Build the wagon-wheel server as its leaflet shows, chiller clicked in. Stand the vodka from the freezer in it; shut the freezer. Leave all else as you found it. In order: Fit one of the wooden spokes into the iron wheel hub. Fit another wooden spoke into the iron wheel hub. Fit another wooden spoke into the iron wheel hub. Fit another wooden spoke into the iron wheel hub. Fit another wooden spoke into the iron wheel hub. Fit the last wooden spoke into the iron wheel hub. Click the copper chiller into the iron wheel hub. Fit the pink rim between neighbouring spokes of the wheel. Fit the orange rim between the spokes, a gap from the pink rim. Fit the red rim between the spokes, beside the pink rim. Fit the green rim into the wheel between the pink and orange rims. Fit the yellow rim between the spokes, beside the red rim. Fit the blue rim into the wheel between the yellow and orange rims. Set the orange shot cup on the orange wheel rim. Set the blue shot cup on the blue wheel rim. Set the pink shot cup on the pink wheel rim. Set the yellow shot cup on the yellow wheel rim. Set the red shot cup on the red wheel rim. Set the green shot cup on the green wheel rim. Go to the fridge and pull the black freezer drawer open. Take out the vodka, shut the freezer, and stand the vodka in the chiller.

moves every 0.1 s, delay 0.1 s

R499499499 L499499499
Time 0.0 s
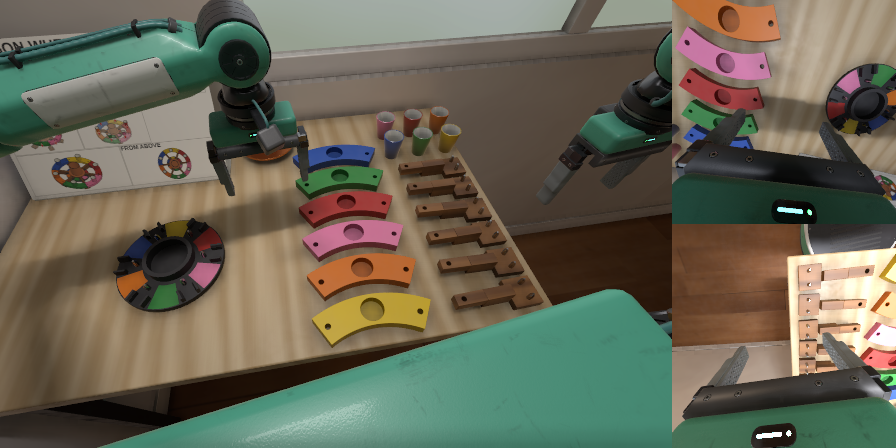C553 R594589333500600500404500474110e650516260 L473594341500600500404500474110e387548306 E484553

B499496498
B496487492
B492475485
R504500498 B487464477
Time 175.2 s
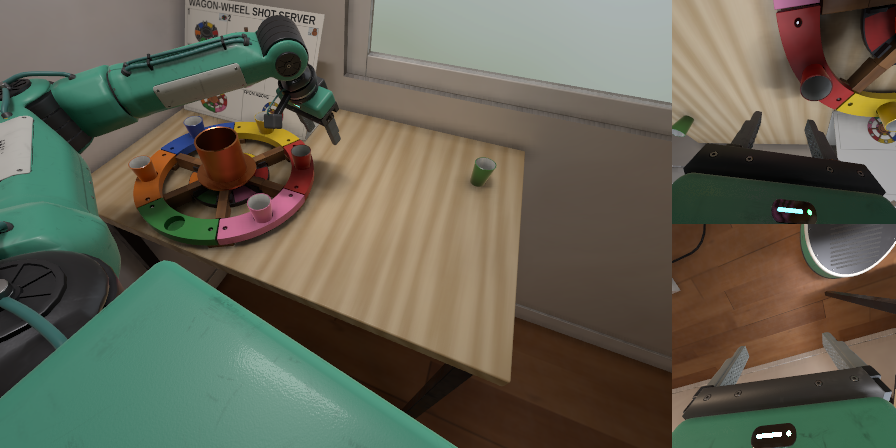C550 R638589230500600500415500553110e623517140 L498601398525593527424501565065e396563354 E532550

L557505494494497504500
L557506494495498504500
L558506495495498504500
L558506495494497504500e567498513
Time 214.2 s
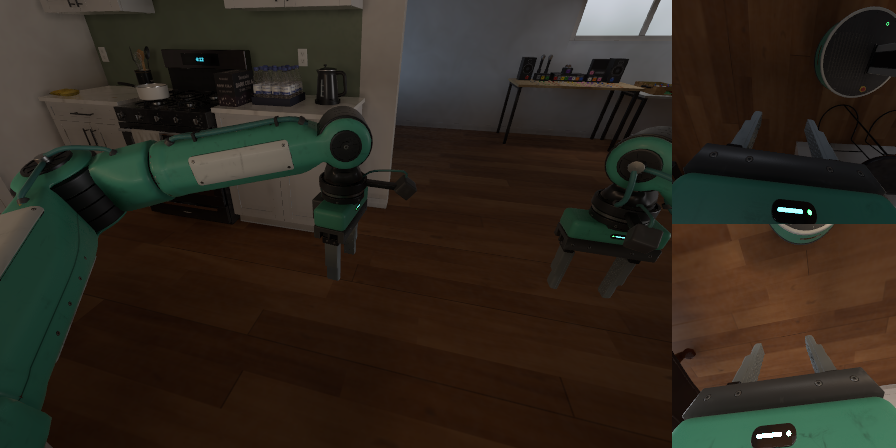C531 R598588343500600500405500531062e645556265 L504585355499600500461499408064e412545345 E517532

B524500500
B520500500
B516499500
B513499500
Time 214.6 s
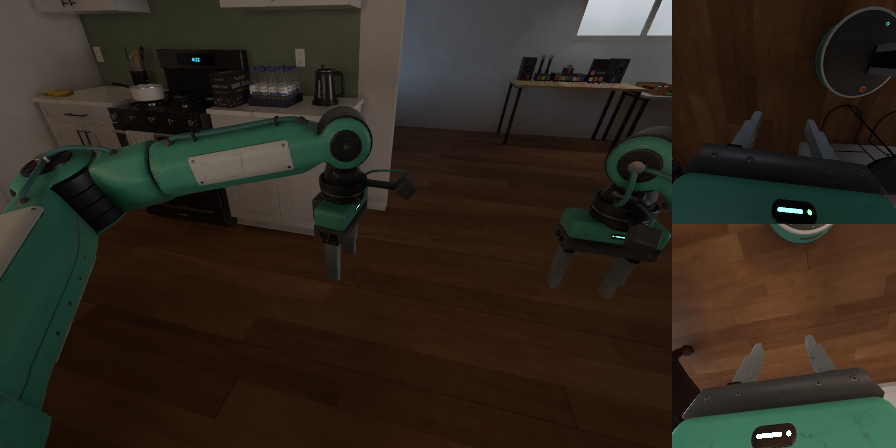C531 R598588343500600500405500531062e645556265 L504585355499600500461499408064e412545345 E517532

B510500500
B507500500
hold
B502500501
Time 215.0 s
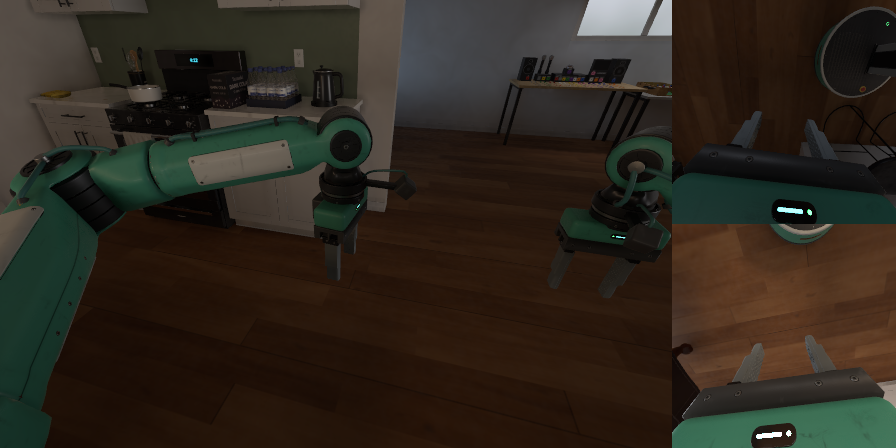C531 R598588343500600500405500531062e645556265 L504585355499600500461499408064e412545345 E517532

B505500502
B509500505
B514499508
B519499511
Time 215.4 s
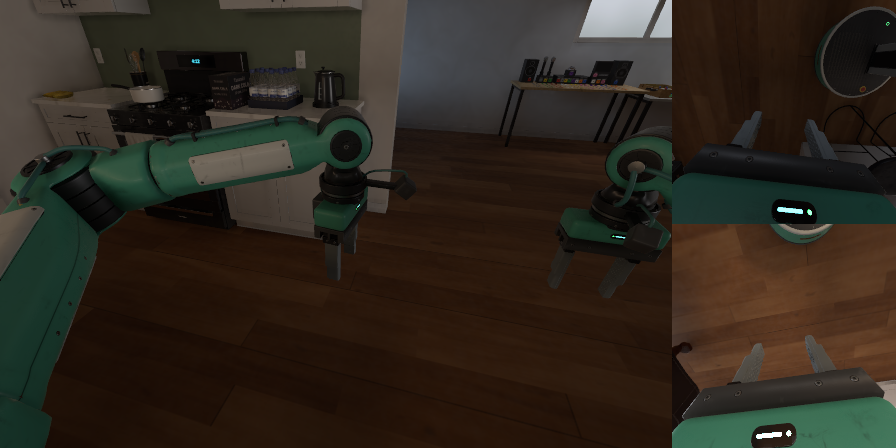C531 R599588343500600500405500531062e645556266 L504584355499600500461500408064e412545346 E517532

B524499514
B528500516
B532500518
B536499520
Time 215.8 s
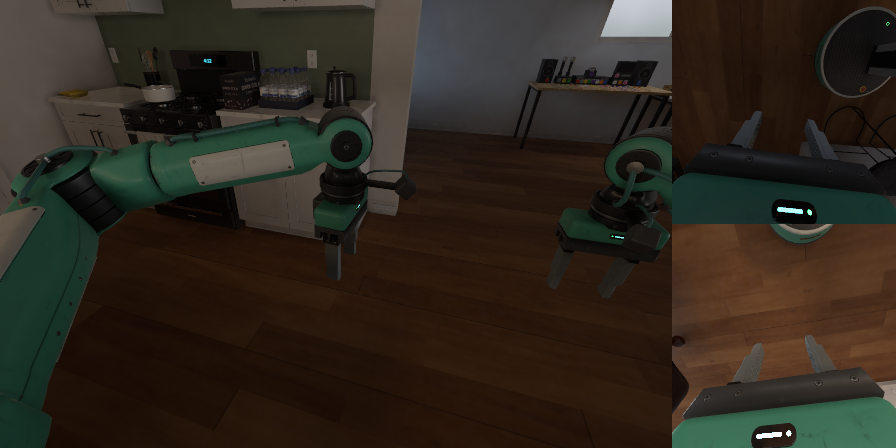C531 R598588343500600500405500531062e645556266 L504585355499600500461500408064e412545346 E517532

B539499523
B543499525
B546500527
B549500529
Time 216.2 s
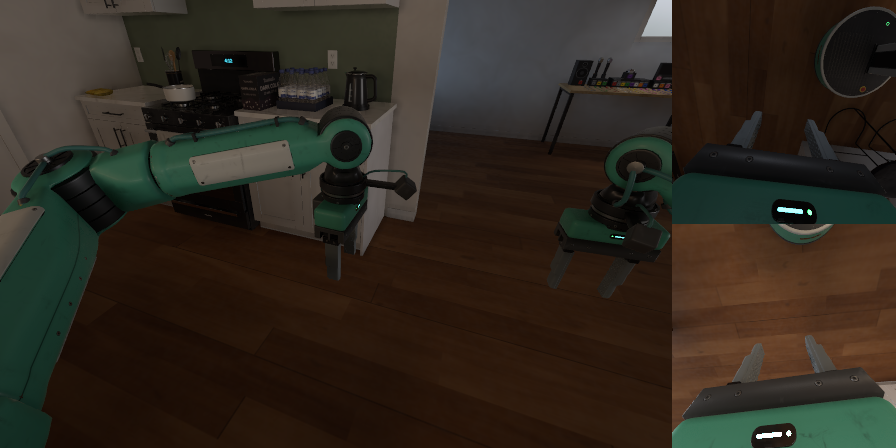C531 R598588343500600500405500531062e645556266 L504585355499600500461500408064e412545346 E517532

B552500530
B554499531
B556499532
B558500534
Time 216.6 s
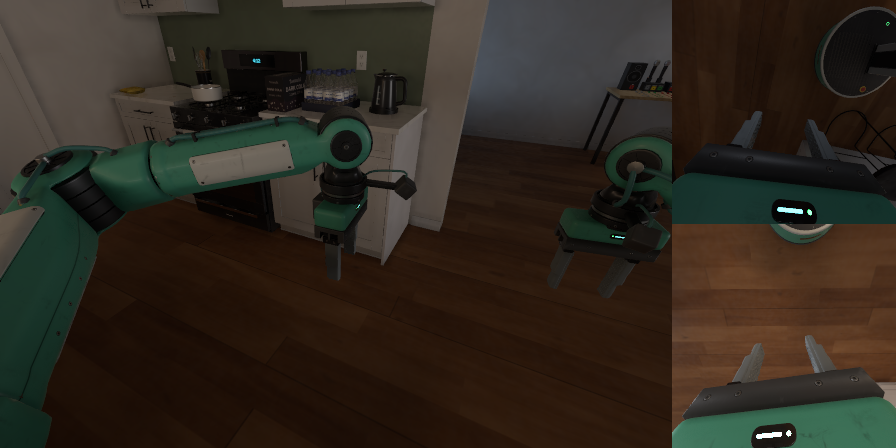C531 R598588343500600500405500531062e645556266 L504585355499600500461499408064e412545345 E517532

B559500534
B560500535
B561500535
B562500536
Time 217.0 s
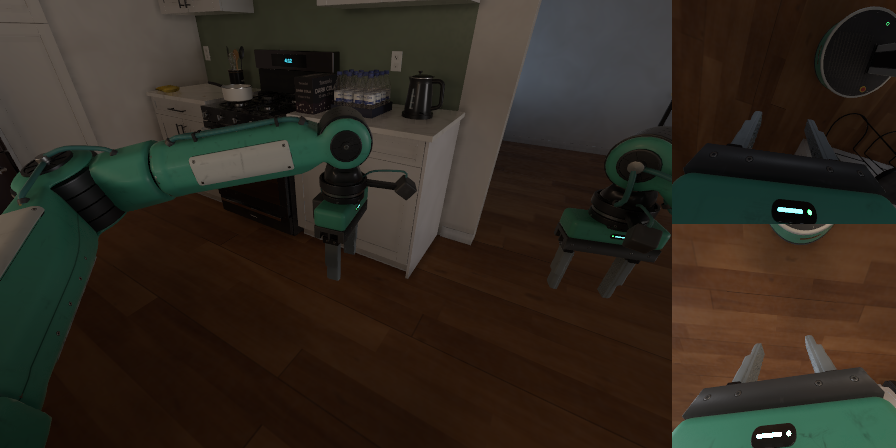C531 R598588343500600500405500531062e645556265 L504585355499600500461499408064e412545345 E517532

B561499535
B560499535
B560500535
B559500534
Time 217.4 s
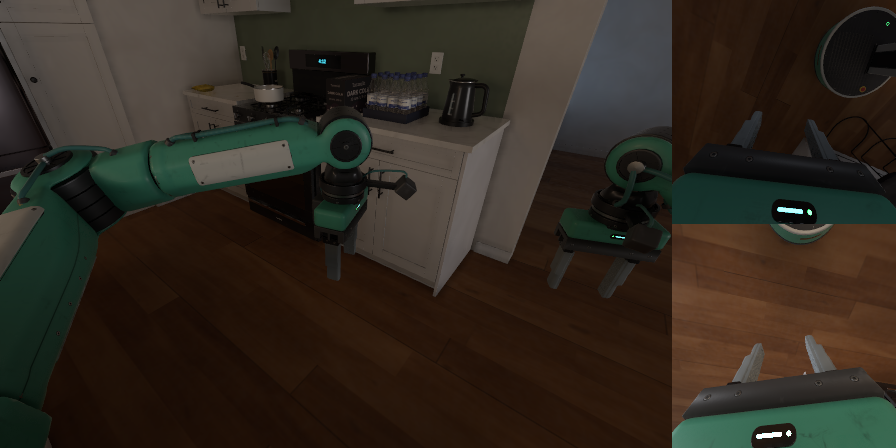C531 R598588343500600500405500531062e645556265 L504585355499600500461499408064e412545345 E517532

B557500533
B555499532
B554499531
B551499529
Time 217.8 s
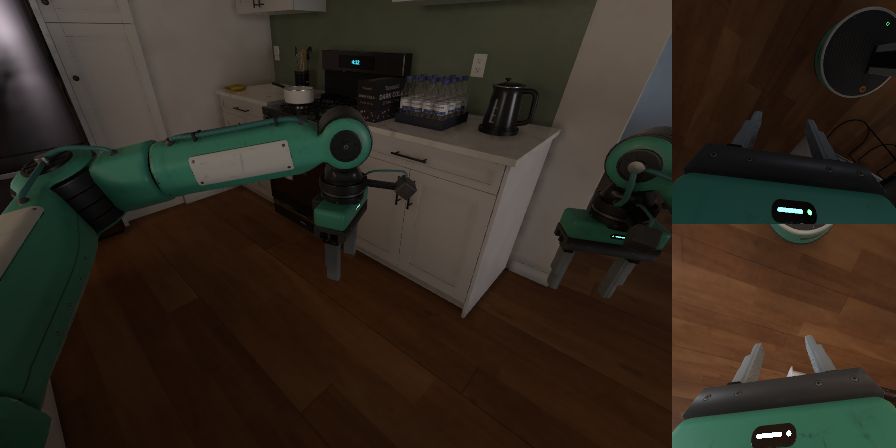C531 R598588343500600500405500531062e645556265 L504585355499600500461499408064e412545345 E517532

B547500527
B544500526
B542500525
B538499522
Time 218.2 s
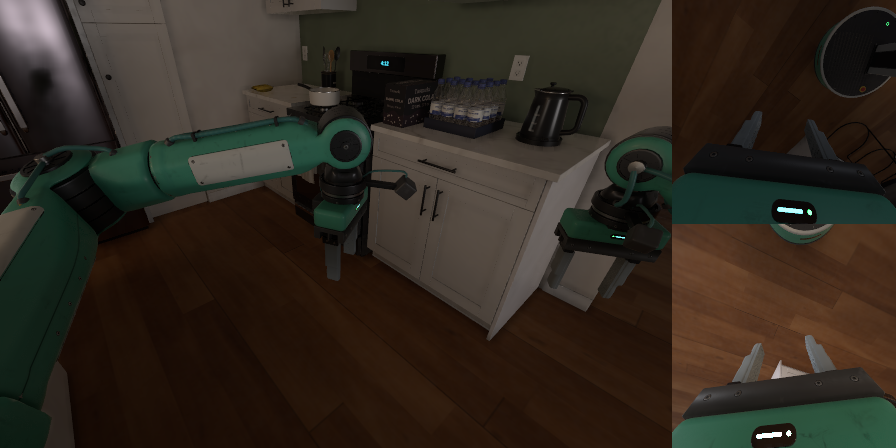C531 R598588343500600500405500531062e645556265 L504585355499600500461499408064e412545345 E517532

B534499519
B530499517
B525500515
B521500512
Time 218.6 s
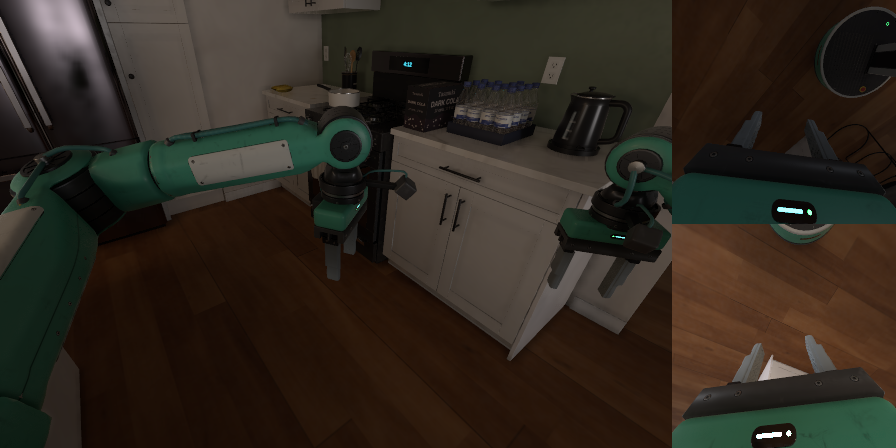C531 R598588343500600500405500531062e645556265 L504585355499600500461499408064e412545345 E517532

B517499510
B512499507
B507500504
hold
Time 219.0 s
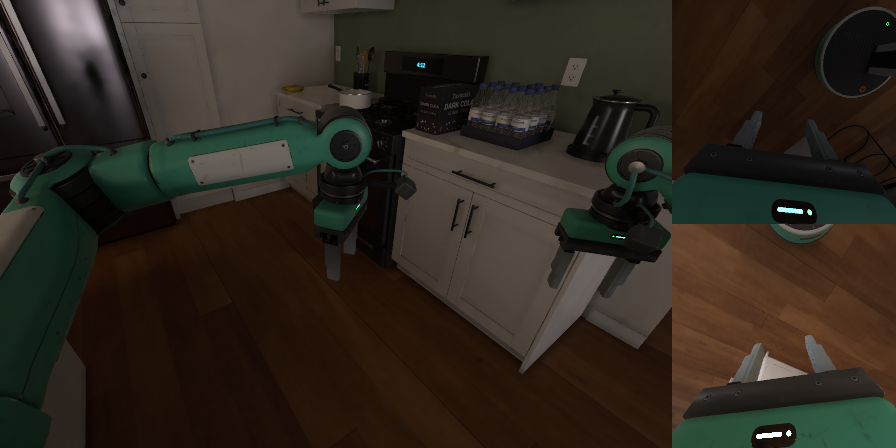C531 R598588343500600500405500531062e645556265 L504585355499600500461499408064e412544345 E517532

B503500502
B506499505
B511499508
B516499510
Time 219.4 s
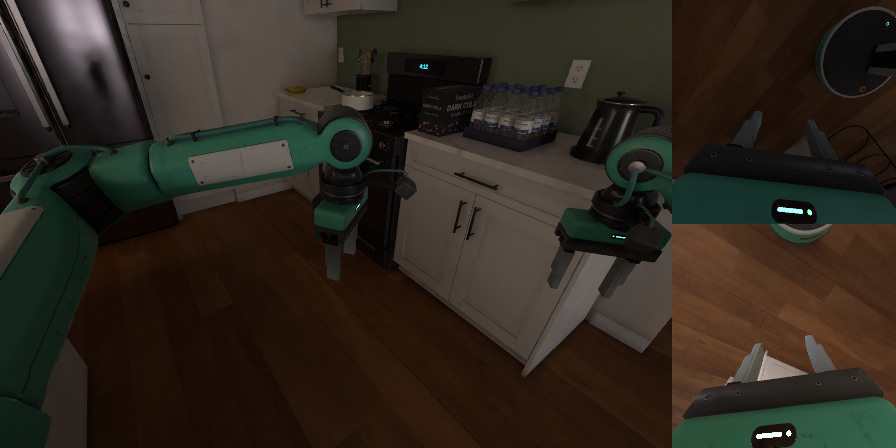C531 R599588343500600500405500531062e646556266 L504584355500600500461500408064e412545346 E517532

B521499513
B525499516
B529499519
B533499521
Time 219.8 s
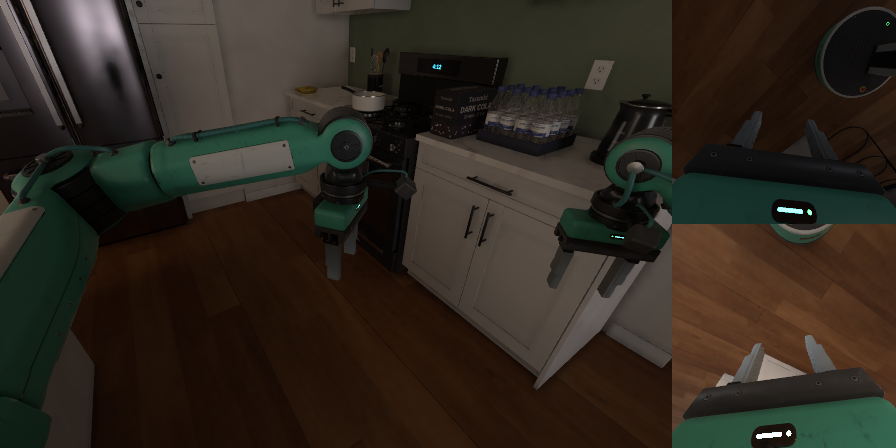C531 R598588343500600500405500531062e645556266 L504585355499600500461499408064e412545346 E517532

B537498524
B540498526
B544498529
L499499499 B548499531
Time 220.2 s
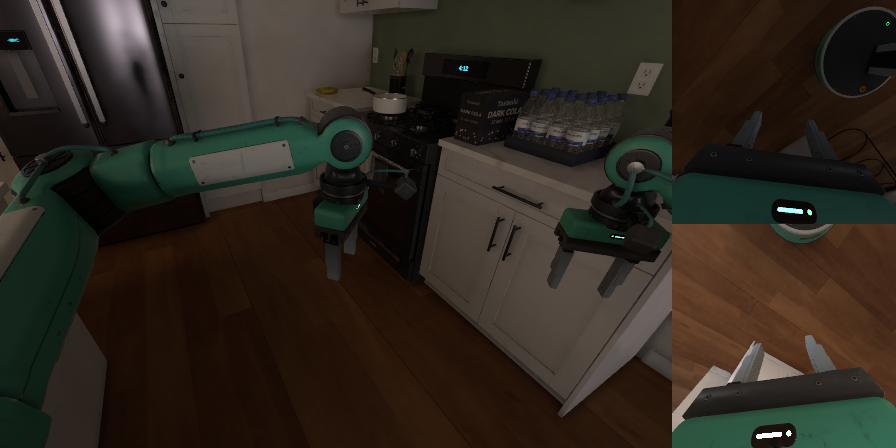C531 R598588343500600500405500531062e645556266 L504585355499600500461500408064e412545345 E517532

B550499532
B552498534
B554498536
B557498537
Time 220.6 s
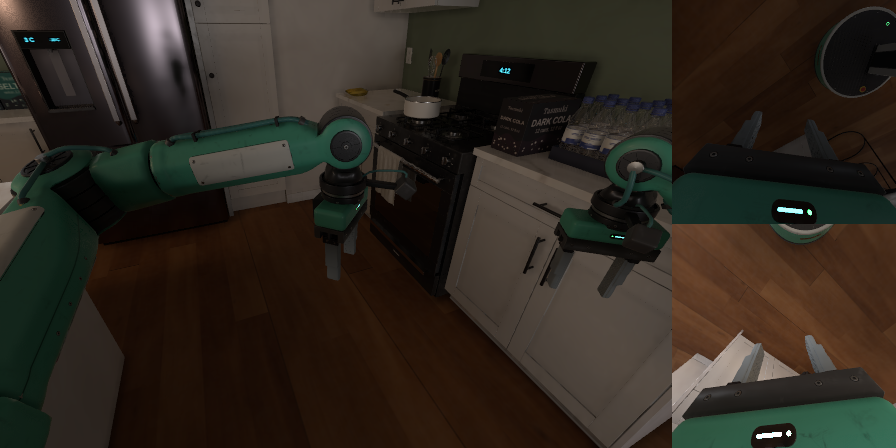C531 R598588343500600500405500531062e645556266 L504585355499600500461499408064e412545345 E517532

B558499537
B559499539
B560498539
B562498540
